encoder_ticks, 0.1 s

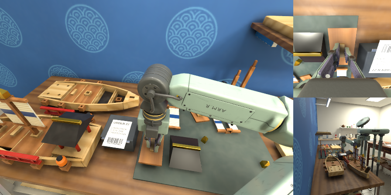R joints 41 101 -65 139 -64 97 83, 470 148 74, 0 0 -100, -33 94 0, 13. Torso joints 619. Base. Head 29 40. Camera 231 41 498, 67 37 -65, 48 -88 0
2513,3192,1304,3629,1315,3157,2990,13,619,0,0,2048,2374,2505

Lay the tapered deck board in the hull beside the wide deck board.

2503,3255,1338,3552,1373,3167,2949,0,619,0,0,2048,2375,2505
